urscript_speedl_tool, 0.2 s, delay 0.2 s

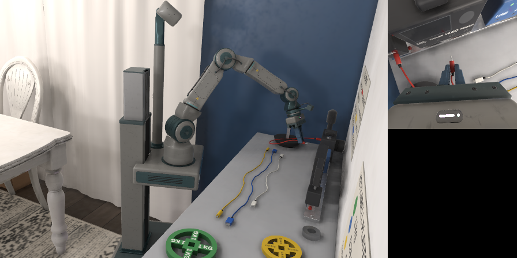R 545 520 1420, 32 91 -28, -64 -1 -77, 11. Base. Camera 599, 2 33 94, 100 -6 0

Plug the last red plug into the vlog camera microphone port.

speedl(in_tool([0.050, -0.037, 0.049, 0.06, 0.00, -0.14]), a=5)
rq_move(255)
set_base([0.000, 0.000, 0.00])
